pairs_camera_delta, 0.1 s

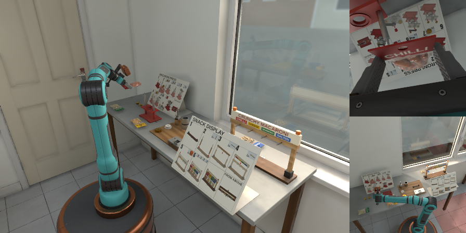R -354 -236 1756, 57 38 73, -56 -46 68, 73. Base. Camera 779, -2 -91 -42

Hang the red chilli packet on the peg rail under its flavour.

position x=+31 y=-74 z=-71 rotation rx=+10.8 ry=+9.1 rz=+9.6 grip=-7 | base forward=+0 left=+0 turn_left=+0.0
